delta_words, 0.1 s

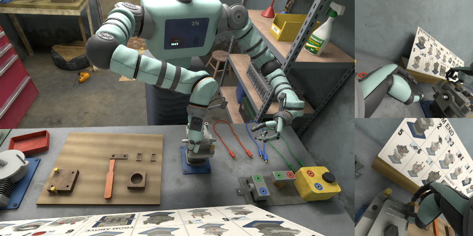R 86 519 367, 0 100 1, -22 1 -98, 4, tips 15 27 90, 17 51 93, 6 36 57. L 315 522 440, -96 26 -8, -9 0 100, 12, tips 13 -22 104, 13 -56 105, 5 -37 62. Base. Camera 678, 4 72 69, 100 -6 0

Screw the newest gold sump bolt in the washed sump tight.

R left 1 down 1 near 1 ccw 28 open 4t500497500i500502500m500500500 L left 1 tipaway 0 open 1t500500500i500500500m500500500 B500500500
